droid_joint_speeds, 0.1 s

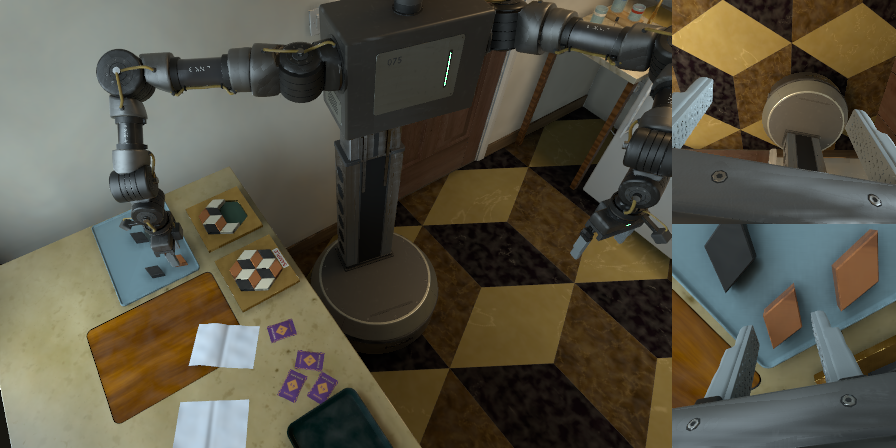R joints 78 111 -120 102 -49 -3 -2, 125 -672 44, 0 1 -100, -99 16 0, 44. L joints 105 31 -115 90 -73 13 148, 571 272 205, 0 0 -100, 0 -100 0, 110. Torso joints 890. Base. Camera 947 -482 1108, -57 19 -80, 34 94 -2

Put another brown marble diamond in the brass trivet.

[0.00, -0.01, 0.00, -0.01, 0.00, 0.00, 0.00, 0.60, 0.00, -0.01, 0.00, -0.01, 0.00, 0.00, 0.00, 0.00, 0.000, 0.000, 0.000, 0.00]
